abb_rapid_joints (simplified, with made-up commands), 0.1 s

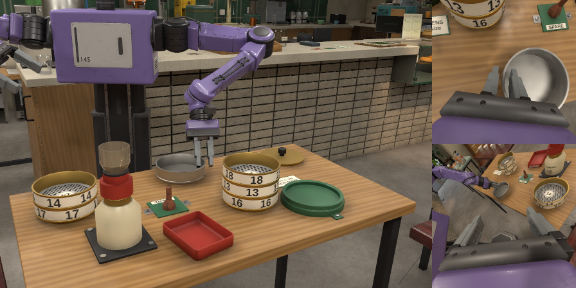R joints 114 63 68 108 135 60 -61, 487 -112 281, 2 85 -52, 92 -22 -33, 94. L joints 78 89 73 130 18 62 55, 454 354 37, 56 9 -83, 15 -99 0, 25. Torso joints 741. Base. Camera 1564 365 491, -94 2 -34, 1 100 2
T_ROB_R: MoveAbsJ [113.6,63.3,68.0,108.0,135.2,60.3,-60.6], v10, fine, tool0;
T_ROB_R: g_MoveTo 94.0;
T_ROB_L: MoveAbsJ [78.0,88.6,73.1,130.2,18.4,61.7,55.3], v10, fine, tool0;
T_ROB_L: g_MoveTo 25.2;
Set_torso [741.5];
Set_base [0.0,0.0,0.0];

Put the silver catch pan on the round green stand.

T_ROB_L: MoveAbsJ [78.0,88.6,73.1,130.4,18.3,61.7,55.3], v10, fine, tool0;
T_ROB_L: g_MoveTo 0.2;
Set_base [0.1,0.0,0.0];
